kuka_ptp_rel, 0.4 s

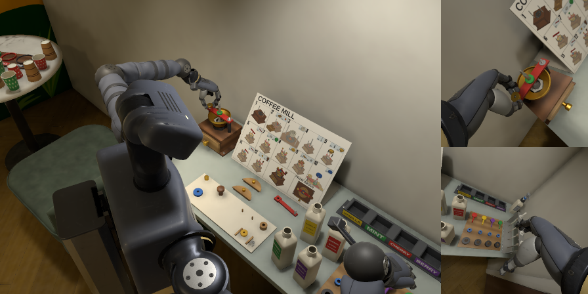R joints 92 85 -74 131 -104 78 -133, 440 -330 1140, 0 0 -100, 100 0 0, 96, tips 15 -12 123, 21 106 124, 4 106 125, -13 107 122, -28 104 102. L joints 74 96 -92 80 114 -40 -32, 437 633 966, -1 0 -100, -100 8 1, 18, tips 18 -30 124, 23 -63 125, 6 -65 125, -10 -42 56, -22 -41 51. Torso joints 749. Base. Camera -23 -544 1939, 28 66 -70, 91 -41 -1

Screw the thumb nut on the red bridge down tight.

R: PTP_REL {A1 -0.07, A2 0.12, A3 -0.05, A4 -0.13, A5 0.03, A6 -0.18, A7 -0.19}
L: PTP_REL {A1 0.55, A2 -11.52, A3 0.86, A4 -24.11, A5 19.23, A6 -28.43, A7 -48.75}
L: GRIP(3.6)
L: SET_thumb({thumb_x -1.1, thumb_y -3.9, thumb_z -1.0})
L: SET_index({index_x 0.5, index_y 1.4, index_z 0.0})
L: SET_middle({middle_x 0.6, middle_y -0.1, middle_z -0.4})
